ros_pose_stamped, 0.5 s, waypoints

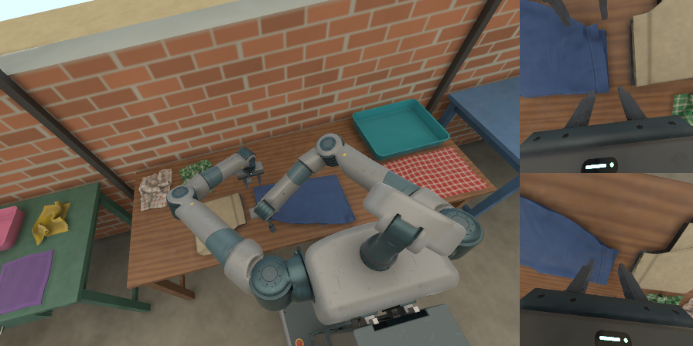R 484 209 99, 42 1 -91, -1 100 0, 57. L 644 227 105, 5 0 -100, -1 100 0, 56. Base. Camera -41 226 1198, 56 -4 -83, -23 -97 -11
right_pose: {position: {x: 0.4845, y: 0.2094, z: 0.0986}, orientation: {x: -0.005, y: 0.977, z: 0.002, w: 0.215}}
right_gripper: {position: 0.0572}
left_pose: {position: {x: 0.6436, y: 0.2270, z: 0.1047}, orientation: {x: -0.005, y: 1.000, z: -0.001, w: 0.025}}
left_gripper: {position: 0.0560}
base: {forward: 0.0000, left: 0.0000, turn_left: 0.000}

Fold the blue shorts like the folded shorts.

right_pose: {position: {x: 0.4813, y: 0.2090, z: 0.1006}, orientation: {x: -0.005, y: 0.976, z: 0.002, w: 0.216}}
left_pose: {position: {x: 0.6407, y: 0.2265, z: 0.1073}, orientation: {x: -0.005, y: 1.000, z: -0.001, w: 0.026}}
base: {forward: 0.0149, left: 0.0015, turn_left: 0.001}
